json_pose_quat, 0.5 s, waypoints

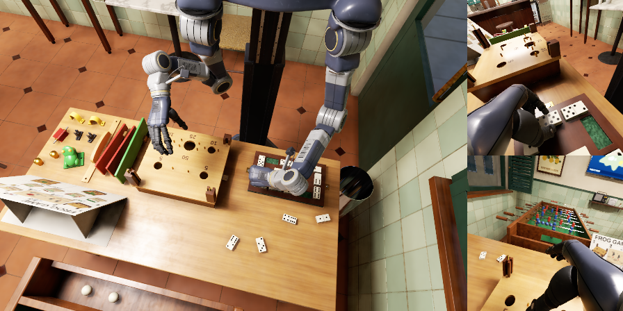R 330 -271 1054, 30 40 -87, 95 -23 22, 96, tips 15 -12 123, 21 106 124, 4 106 125, -13 107 122, -28 104 102. L 310 19 815, -39 6 -92, 14 99 0, 10, tips 17 -30 124, 16 -64 125, 7 -45 63, -10 -43 56, -22 -41 51. Base. Camera 776 -63 1789, -48 -3 -88, -9 100 2
{"right": {"position": [0.330, -0.271, 1.054], "rotation": [0.062, -0.742, -0.618, -0.252], "gripper": 0.096, "thumb": [0.015, -0.012, 0.123], "index": [0.021, 0.106, 0.124], "middle": [0.004, 0.106, 0.125], "ring": [-0.013, 0.107, 0.122], "little": [-0.028, 0.104, 0.102]}, "left": {"position": [0.310, 0.019, 0.815], "rotation": [0.202, -0.070, -0.977, -0.015], "gripper": 0.010, "thumb": [0.017, -0.030, 0.124], "index": [0.016, -0.064, 0.125], "middle": [0.007, -0.045, 0.063], "ring": [-0.010, -0.043, 0.056], "little": [-0.022, -0.041, 0.051]}, "base": [0.000, 0.000, 0.000]}

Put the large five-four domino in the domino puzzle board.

{"left": {"position": [0.311, 0.019, 0.810], "rotation": [0.220, -0.071, -0.973, -0.014], "gripper": 0.000, "thumb": [0.018, -0.046, 0.120], "index": [0.018, -0.049, 0.120], "little": [-0.021, -0.041, 0.051]}}
